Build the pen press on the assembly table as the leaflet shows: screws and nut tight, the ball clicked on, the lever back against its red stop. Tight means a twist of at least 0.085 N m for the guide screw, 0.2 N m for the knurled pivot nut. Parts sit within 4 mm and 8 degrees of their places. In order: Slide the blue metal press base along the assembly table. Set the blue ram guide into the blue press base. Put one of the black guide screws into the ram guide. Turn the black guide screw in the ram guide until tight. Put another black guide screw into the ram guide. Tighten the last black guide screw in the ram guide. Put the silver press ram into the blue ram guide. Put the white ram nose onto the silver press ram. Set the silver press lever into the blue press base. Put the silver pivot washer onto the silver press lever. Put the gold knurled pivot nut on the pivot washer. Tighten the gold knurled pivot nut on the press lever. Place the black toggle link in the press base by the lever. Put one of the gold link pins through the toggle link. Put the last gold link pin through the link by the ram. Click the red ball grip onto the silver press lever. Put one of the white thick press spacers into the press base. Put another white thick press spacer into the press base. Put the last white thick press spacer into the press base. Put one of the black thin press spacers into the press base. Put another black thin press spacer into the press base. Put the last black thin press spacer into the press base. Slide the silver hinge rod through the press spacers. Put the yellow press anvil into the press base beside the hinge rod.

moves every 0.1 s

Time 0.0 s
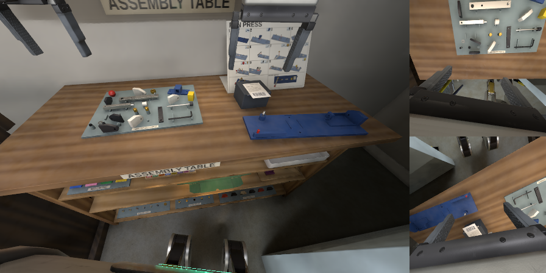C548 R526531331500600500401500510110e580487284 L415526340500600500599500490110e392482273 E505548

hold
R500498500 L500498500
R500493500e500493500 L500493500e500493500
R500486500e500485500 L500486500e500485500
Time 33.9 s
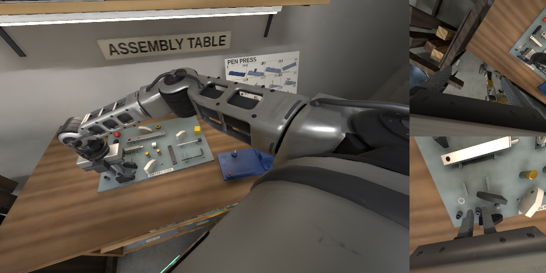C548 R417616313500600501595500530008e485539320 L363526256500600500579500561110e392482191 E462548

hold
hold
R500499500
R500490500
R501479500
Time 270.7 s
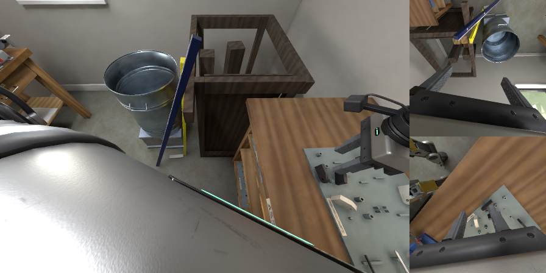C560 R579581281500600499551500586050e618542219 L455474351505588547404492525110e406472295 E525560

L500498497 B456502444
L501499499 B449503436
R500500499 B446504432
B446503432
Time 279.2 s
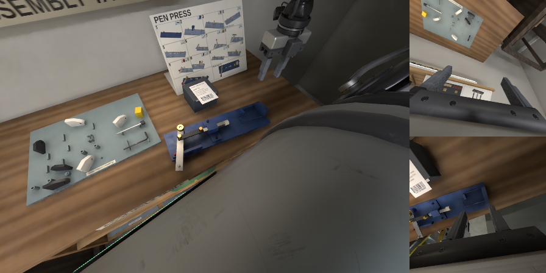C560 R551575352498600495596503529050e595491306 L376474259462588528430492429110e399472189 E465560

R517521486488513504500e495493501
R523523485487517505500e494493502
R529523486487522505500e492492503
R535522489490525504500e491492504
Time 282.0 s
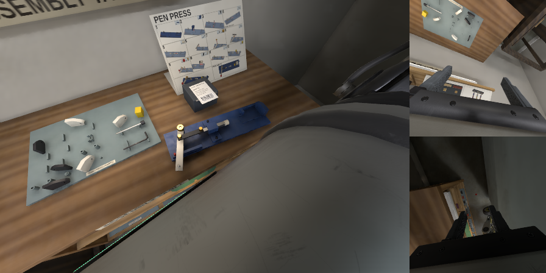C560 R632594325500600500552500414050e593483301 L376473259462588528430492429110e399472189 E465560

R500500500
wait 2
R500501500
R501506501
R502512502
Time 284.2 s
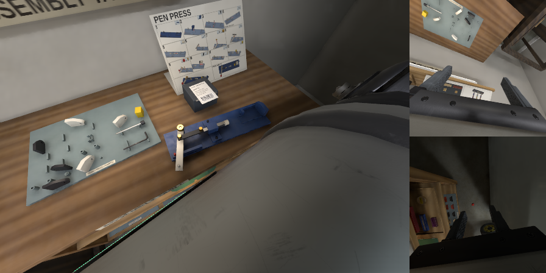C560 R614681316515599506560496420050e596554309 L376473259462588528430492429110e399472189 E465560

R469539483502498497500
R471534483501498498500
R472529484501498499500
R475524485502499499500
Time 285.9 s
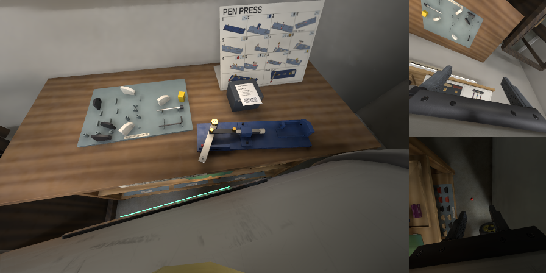C561 R614701260521598502526496404050e603575261 L395473306476588541407492464110e388472233 E489561

E555503
hold
hold
hold
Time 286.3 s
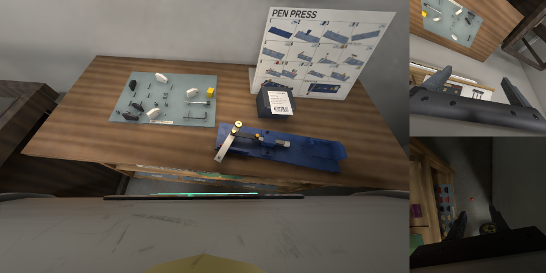C562 R616701237521598498508496400050e606575240 L410473323484588545402492482110e389472253 E500562

hold
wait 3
R500503500 L500503500
R500507500e499507501 L500507500e500507500
R499512500e501512502 L500512500e501513500
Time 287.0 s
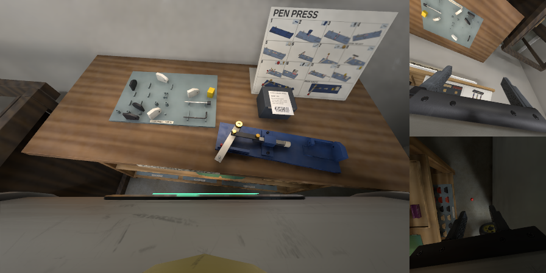C562 R617702237521598498507496400050e605576240 L410474324485588545402492482110e389472253 E500562

R499516500e501517501 L500516500e501517500
R501520500e499520500 L500520500e499520500
R501525500e495525499 L500524500e497522499
R499524500e496524500 L500524500e498522499
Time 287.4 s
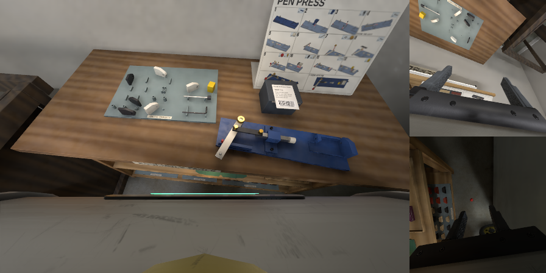C562 R617703237521598498508496400050e604577240 L410474324485588545402492482110e388472253 E500562

R499522500e498522500 L500522500e499521499
R500520500e500520500 L500520500e500520500
R500520500e500520500 L500520500e500520500
R501519500e501519500 L500519500e500520500
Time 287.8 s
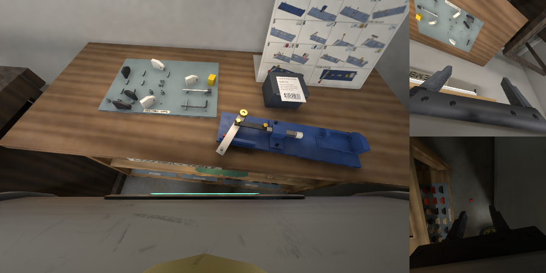C562 R616703237521598498508496400050e604577240 L410475324485588545402492482110e388473253 E500562

R500520500e500520500 L500520500e500520500
R500519500e501519500 L500519500e501519500
R500520500e500520500 L500520500e500520500
R500519500e501519500 L500519500e500520500
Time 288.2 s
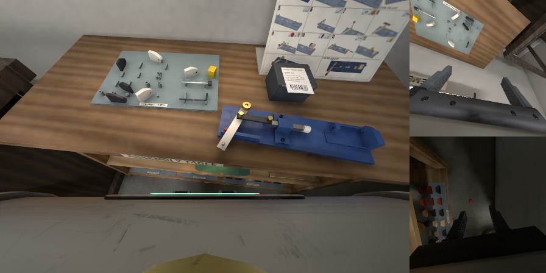C562 R617703237521598498508496400050e604577240 L410475324485588545402492482110e388473253 E500562

R499520500e500520500 L500520500e500520500
R501519500e501519500 L500519500e501520500
R500520500e501520500 L500519500e500520500
R500520500e500520500 L500520500e500520500
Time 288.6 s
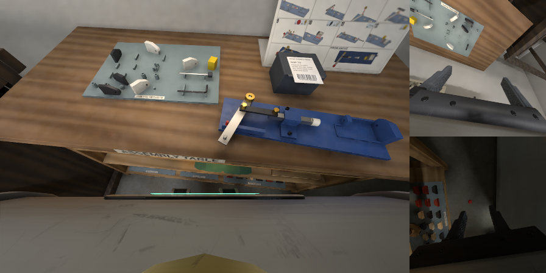C562 R616703237521598498508496400050e604577240 L410475324485588545402492482110e388473253 E500562

R500520500e500520500 L500520500e500520500
R500520500e500520500 L500521500e500520500
R500520500e500520500 L500521500e500520500
R500520500e500520500 L500519500e500520500
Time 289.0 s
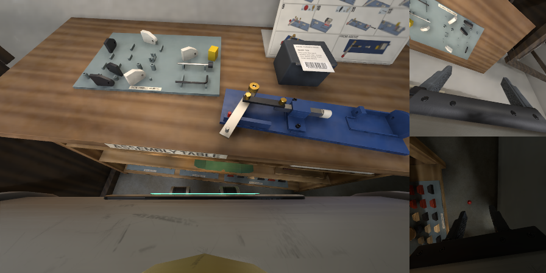C562 R616703237521598498508496400050e604577240 L410475324485588544402492482110e388473253 E500562

R500520500e500520500 L500519500e500520500
R500520500e500520500 L500520500e500520500
R500517500e502518500 L500518500e501519500
R500513500e506513500 L500513500e503516501
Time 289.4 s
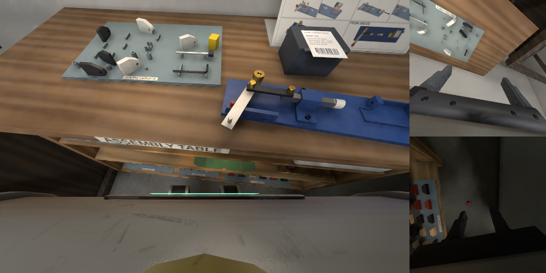C562 R616703237521598498508496400050e604577240 L410475324485588545402492482110e388473253 E500562

R501508501e505508501 L500508500e503511501
R500504500e502504501 L500504500
R500501500e499501500
Re499500499
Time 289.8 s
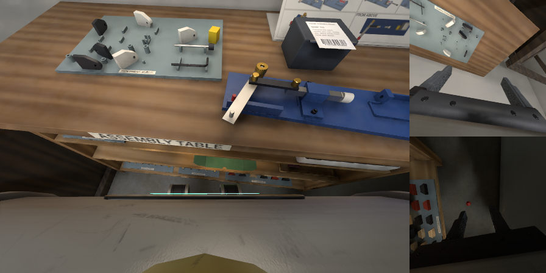C562 R617701237521598498508496400050e606575240 L410473324485588545402492482110e389472253 E500562

hold
hold
hold
R500503500 L500503500
R500507500e500508500 L500507500e500507500
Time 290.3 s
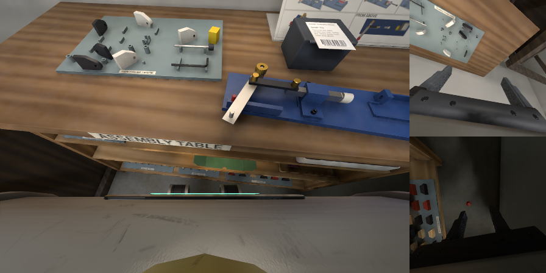C562 R616702237521598498508496400050e605576240 L410474324485588545402492482110e389472253 E500562

R500512500e501513501 L500512500e501513500
R500517500e501517501 L500517500e501517500
R500521500e499521500 L500521500e499520500
R499525500e496525499 L500525500e498523499
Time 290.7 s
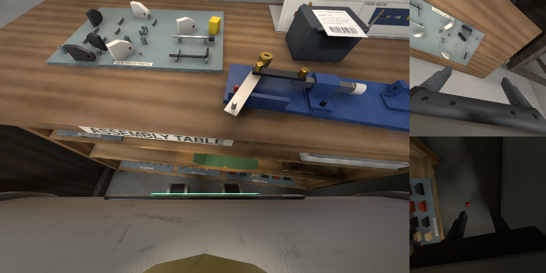C562 R616702237521598498508496400050e605576240 L410474324485588545402492482110e389472253 E500562

R500525500e495525499 L500525500e498523499
R500522500e498522500 L500522500e499521500
R501520500e500520500 L500520500e500520500
R500520500e500520500 L500520500e500520500
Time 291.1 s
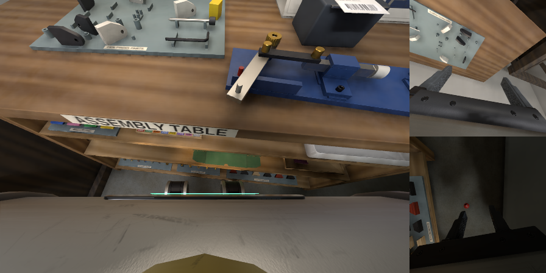C562 R616703237521598498508496400050e604577240 L410475324485588545402492482110e388473253 E500562

R500520500e499521500 L500520500e500520500
R500520500e500520500 L500519500e500520500
R500520500e500520500 L500520500e500520500
R500519500e501519500 L500520500e500520500
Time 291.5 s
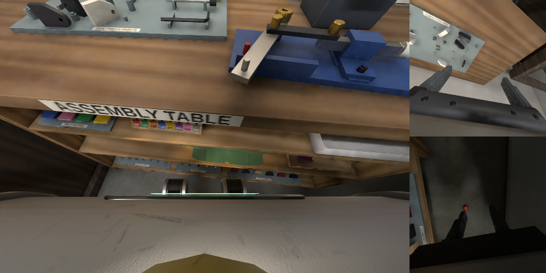C562 R616703237521598498507496400050e604577240 L410475324485588545402492482110e388473253 E500562

R500518500e501519500 L500519500e501519500
R500520500e500520500 L500519500e500519500
R500520500e500520500 L500519500e501519500
R500519500e501520500 L500520500e500520500
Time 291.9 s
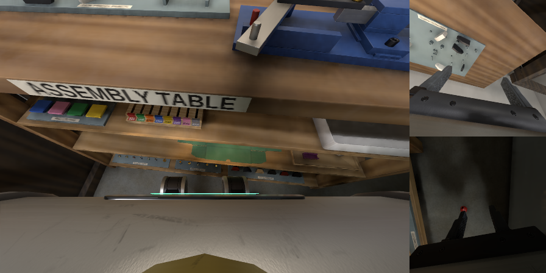C562 R616703237521598498508496400050e604577240 L410475324485588545402492482110e388473253 E500562

R500519500e500519500 L500520500e500520500
R500520500e500520500 L500520500e500520500
R500521500e500521500 L500520500e500520500
R500520500e500520500 L500520500e500520500
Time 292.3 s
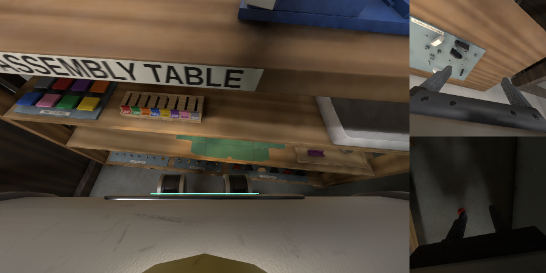C562 R616703237521598498508496400050e604577240 L410475324485588545402492482110e388473253 E500562

R500519500e501519500 L500519500e500519500
R500519500e500519500 L500519500e500520500
R500519500e500520500 L500519500e500520500
R500517500e502517501 L500517500e501518501
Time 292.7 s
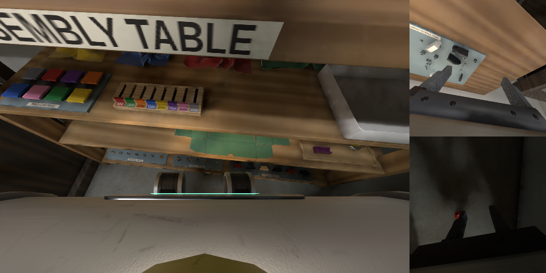C562 R616703237521598498508496400050e604577240 L410475324485588545402492482110e388473253 E500562

R500513500e506513501 L500513500e504516501
R500507500e505507500 L500507500e503510501
Re501503500
L500501500
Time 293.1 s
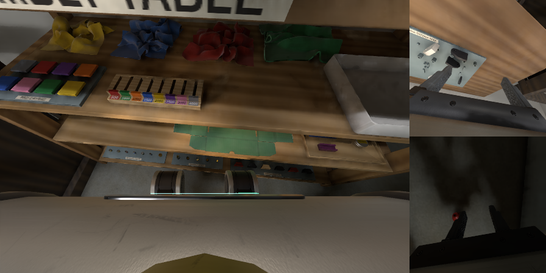C562 R616701237521598498508496400050e606575240 L410473324485588545402492482110e389472254 E500562

hold
R500501500 L500501500
hold
R499501502500499499506
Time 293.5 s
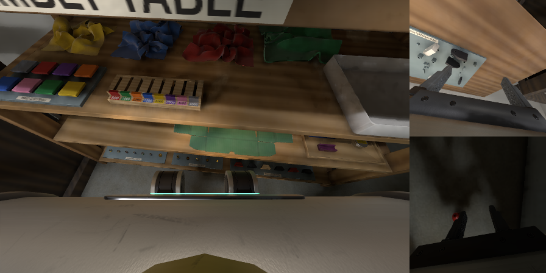C562 R616701237521598498508496400052e606575240 L410473324485588545402492482110e389472253 E500562

R495502509500498498500
R491503515501497497500
R490503517502496497500
R490503517502496497500
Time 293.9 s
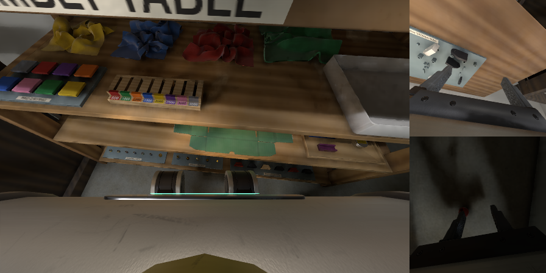C562 R613702243525597501513498401056e604577243 L410473324485588545402492482110e389472253 E500562

R491503518502496497500
R490503519502496497500
R491503517501496496500
R492503514501497497500
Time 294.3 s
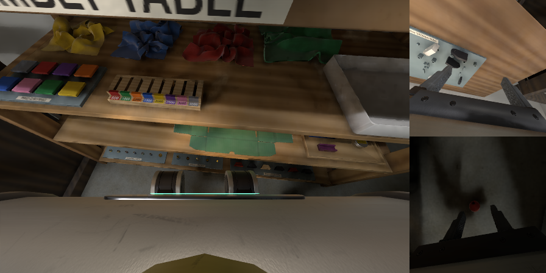C562 R609704251530595505518499402056e601579246 L410473324485588545402492482110e389472253 E500562

R496502508501498499500
hold
hold
hold
R502506500
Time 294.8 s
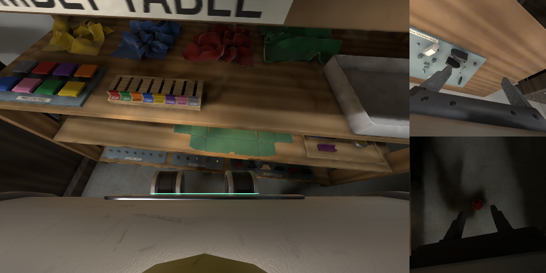C562 R608704252530595506519500402056e600580247 L410473324485588545402492482110e389472253 E500562

R504513500
R504516500
R505515501
R504513501
